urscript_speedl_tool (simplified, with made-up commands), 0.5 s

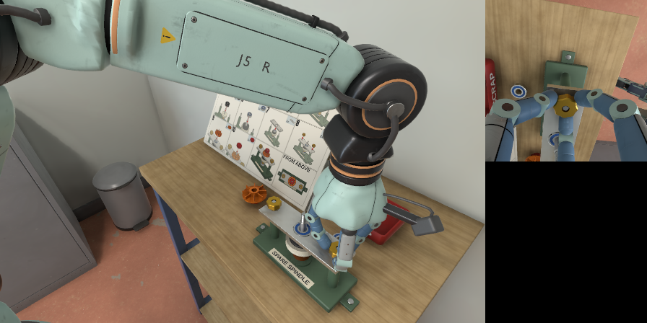R 114 372 267, -1 100 0, -95 -1 -30, 23, tips 0 -20 148, 17 10 148, -17 10 148. Base. Camera 486, -5 59 80, 100 9 0

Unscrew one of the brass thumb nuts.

speedl(in_tool([0.000, -0.001, 0.000, 0.00, -0.01, -0.37]), a=5)
rq_move(245)
set_thumb([0.000, 0.025, -0.012])
set_index([-0.029, -0.015, -0.015])
set_middle([0.027, -0.017, -0.016])
set_base([0.000, 0.000, 0.000])
